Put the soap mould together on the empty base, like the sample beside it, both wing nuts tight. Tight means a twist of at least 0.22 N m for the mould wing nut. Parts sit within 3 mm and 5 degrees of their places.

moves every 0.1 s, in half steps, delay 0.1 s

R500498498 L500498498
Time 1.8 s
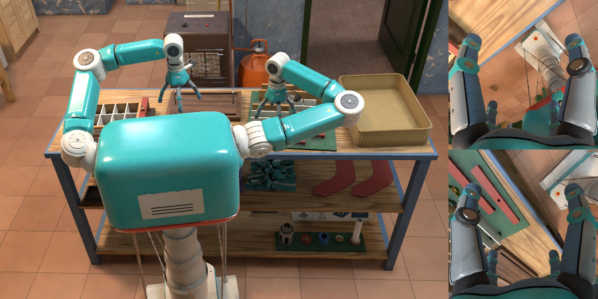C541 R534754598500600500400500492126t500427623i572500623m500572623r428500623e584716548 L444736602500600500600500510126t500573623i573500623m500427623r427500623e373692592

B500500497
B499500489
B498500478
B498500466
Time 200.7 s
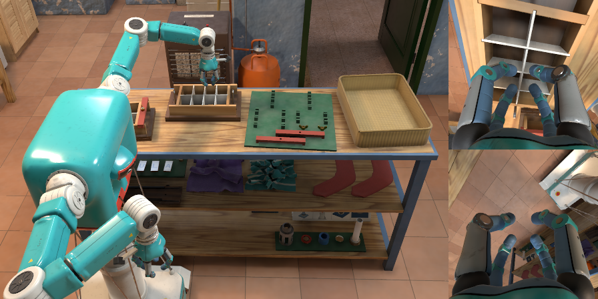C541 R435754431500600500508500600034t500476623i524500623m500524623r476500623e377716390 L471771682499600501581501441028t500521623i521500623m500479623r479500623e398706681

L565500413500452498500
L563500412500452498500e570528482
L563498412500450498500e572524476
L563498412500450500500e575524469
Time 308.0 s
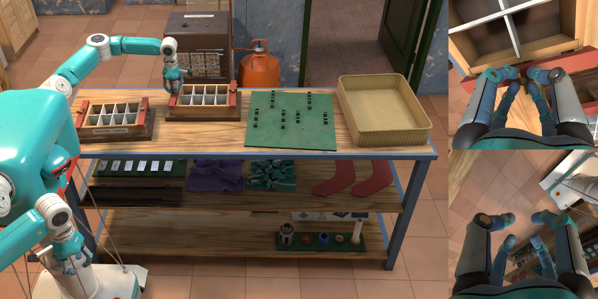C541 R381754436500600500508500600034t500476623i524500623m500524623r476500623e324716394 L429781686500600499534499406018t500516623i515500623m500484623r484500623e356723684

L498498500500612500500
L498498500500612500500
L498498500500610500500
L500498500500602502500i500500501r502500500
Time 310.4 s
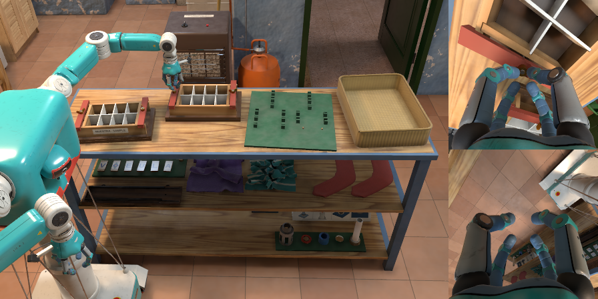C541 R381754436500600500508500600034t500476623i524500623m500524623r476500623e324716394 L429776686500600499598500480018t500516623i516500623m500484623r484500623e356720684

L498498500502390500500
L498496501500388500500
L500498502500388500500
L500498500500390500500
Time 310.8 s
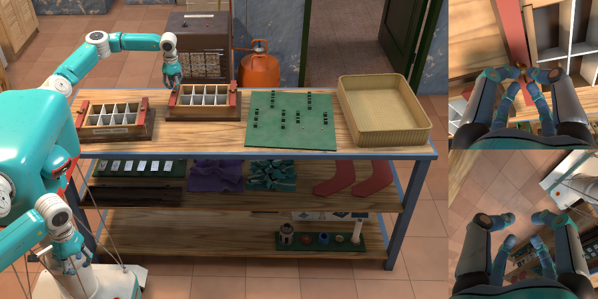C541 R381754436500600500508500600034t500476623i524500623m500524623r476500623e324716394 L429776686500600500581500559018t500516623i516500623m500484623r484500623e356720683

L498498500500390500500
L498496500502388500500
L498498500502388500500
L500498500500388498500
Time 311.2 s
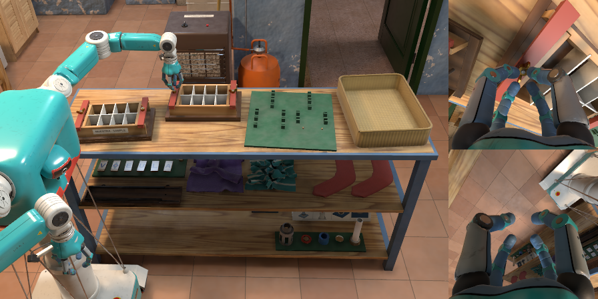C541 R381754436500600500508500600034t500476623i524500623m500524623r476500623e324716394 L429776686500600500511500599018t500516623i516500623m500484623r484500623e356719683

L500498500500390498500
L498496500500390500500
L500500500500398500500
L500520500500450500500
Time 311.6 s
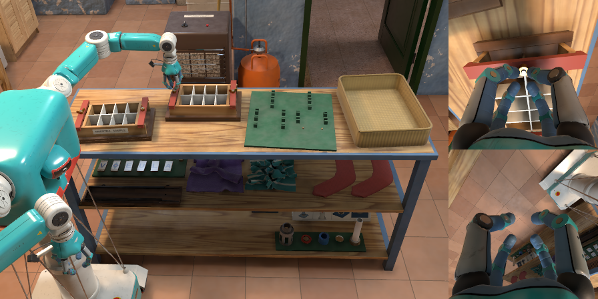C541 R381754436500600500508500600034t500476623i524500623m500524623r476500623e324716394 L429776686500600500434500575018t500516623i516500623m500484623r484500623e356719684

L500536500500512500500
L498528501500564500500
L498508501500596500500
L499498498500610500500
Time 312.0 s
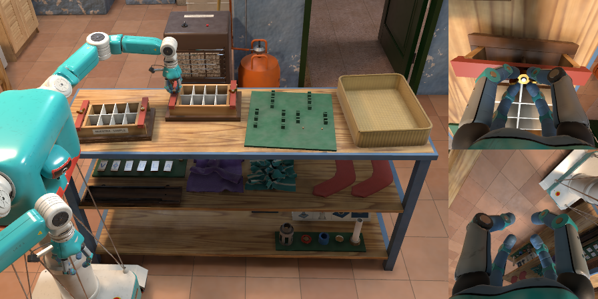C541 R381754436500600500508500600034t500476623i524500623m500524623r476500623e324716394 L429782686500600500441500581018t500516623i516500623m500484623r484500623e356721684

L500498498500612500500
L500498500500610500500
L500496500498610500500
L500496500498612500500t500499499
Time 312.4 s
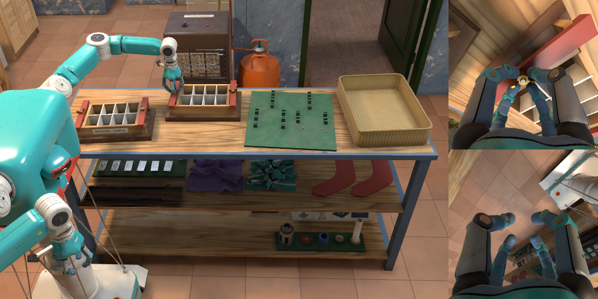C541 R381754436500600500508500600034t500476623i524500623m500524623r476500623e324716394 L429782686500600500509500600019t500516624i516500623m500484623r484500623e356722684

L500498500500612500500
L500498498500612500500
L500496498500612500500
L500496500500612500500t500499500
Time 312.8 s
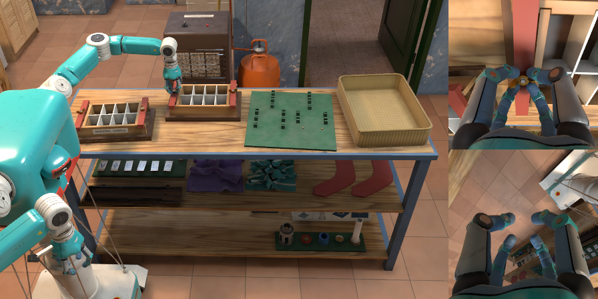C541 R381754436500600500508500600034t500476623i524500623m500524623r476500623e324716394 L429782686500600500580500560019t500516623i516500623m500484623r484500623e356722684

L500498500500610500500
L498498500500610500500
L498498500500612500500t500499500m500501499
L498498500500612500500m500502499
